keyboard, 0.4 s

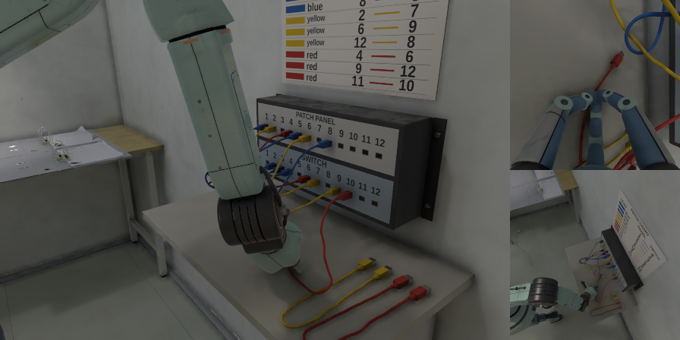R 48 399 614, 24 70 67, 93 -37 5, 0, tips 0 -4 146, 6 5 147, -6 5 147. Base. Camera 414, -1 34 94, 100 3 0

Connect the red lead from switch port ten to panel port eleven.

> a20 s26 e3 thumb 0 -1 1 index 1 1 1 middle -2 1 2
